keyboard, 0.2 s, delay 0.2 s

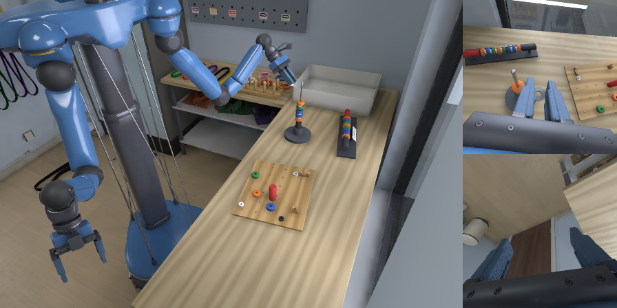R -459 762 473, 11 93 -36, 78 15 61, 94. L 243 666 1345, 55 71 -44, -62 -1 -79, 20. Base. Camera 1003, -4 63 78, 100 6 0

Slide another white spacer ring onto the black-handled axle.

L> d7 r2 w7 x20
